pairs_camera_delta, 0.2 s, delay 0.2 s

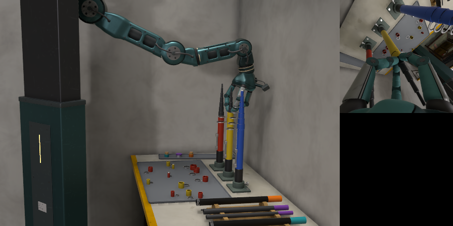R 247 -13 1680, -38 93 -2, -83 -35 -44, 8, tips 0 -3 146, 14 8 152, -15 9 153. Base. Camera 548, 1 -99 -17

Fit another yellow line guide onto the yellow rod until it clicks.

position x=-6 y=-33 z=-10 rotation rx=+5.5 ry=+2.2 rz=-9.8 grip=+17 thumb thumb_x=+0 thumb_y=-20 thumb_z=+6 index index_x=+6 index_y=+4 index_z=+0 middle middle_x=-5 middle_y=+3 middle_z=-1 | base forward=+0 left=+0 turn_left=+0.0
